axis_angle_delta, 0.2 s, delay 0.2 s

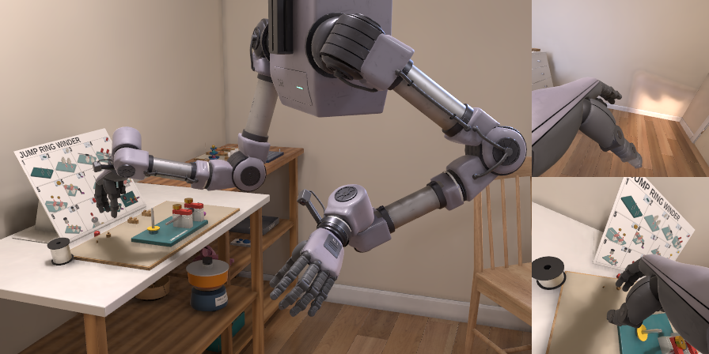R 468 -397 119, 1 0 -100, 34 -94 0, 45, tips 15 17 125, 23 77 125, 5 77 125, -11 40 66, -27 38 60. L 244 363 164, 72 -6 -69, -24 -95 -17, 96, tips 15 12 123, 26 -105 124, 5 -106 125, -16 -106 122, -40 -102 103. Base. Camera 580 1343 619, -30 -92 -24, -95 31 -2

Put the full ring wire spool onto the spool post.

right position: -0.1 0.1 0.0; rotation: 0.25 0.96 -0.12 0.1; thumb: 0.0 0.0 0.0; index: 0.0 0.0 0.0; middle: 0.0 -0.1 0.0; ring: 0.0 0.0 0.0; little: 0.0 0.0 -0.1
left position: -0.1 0.1 0.0; rotation: 0.26 0.93 -0.25 0.1
base: 6.8 2.6 0.0
